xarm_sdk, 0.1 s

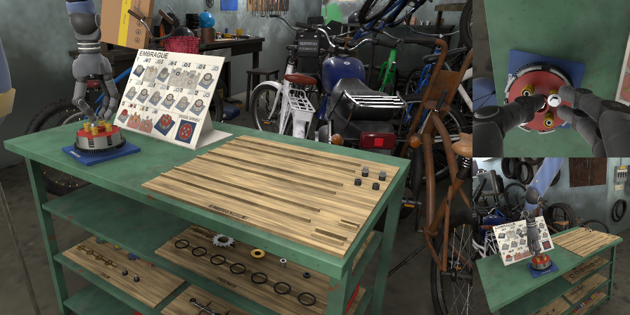R 770 164 112, 0 0 -100, 92 -40 0, 18, tips 0 -21 177, 15 19 178, -15 20 178. Base. Camera -170 -511 403, 90 24 -37, 25 -97 0
arm.set_servo_cartesian([770.5, 164.2, 112.4, 179.8, -0.3, 66.6])
arm.set_gripper_position(101)
arm.move_thumb(0.0, -21.1, 176.5)
arm.move_index(15.2, 19.3, 177.8)
arm.move_middle(-15.2, 19.7, 177.9)
base.move(0.0, 0.0, 0.0)

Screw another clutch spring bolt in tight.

arm.set_servo_cartesian([770.9, 163.2, 111.6, 179.8, -0.5, 69.2])
arm.set_gripper_position(102)
arm.move_index(15.2, 19.2, 177.7)
arm.move_middle(-15.2, 19.9, 177.8)
